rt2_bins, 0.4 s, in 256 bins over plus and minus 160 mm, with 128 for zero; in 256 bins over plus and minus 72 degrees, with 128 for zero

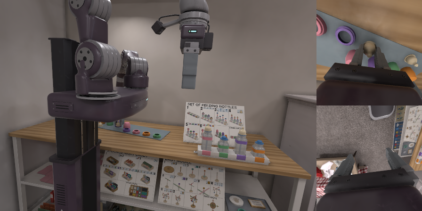R 329 -246 441, 0 0 -100, 0 100 0, 94. L -199 583 58, -1 0 -100, -100 3 1, 34. Base. Camera 328 -677 455, -16 97 -17, 98 17 5

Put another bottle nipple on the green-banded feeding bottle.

0 128 128 128 128 128 128 0 187 109 172 128 128 128 173 128 128 128
